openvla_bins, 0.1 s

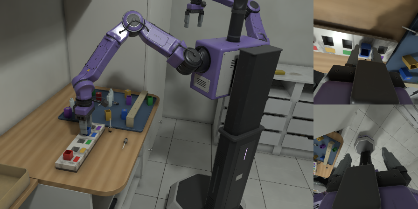R 223 -486 1588, -6 89 46, 84 -20 51, 94. L -313 106 1152, -6 89 46, 17 -44 88, 39. Base. Camera 704, 6 -89 -46

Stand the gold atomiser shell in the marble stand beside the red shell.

128 128 128 128 128 128 255 133 115 135 129 119 123 115 128 128 128
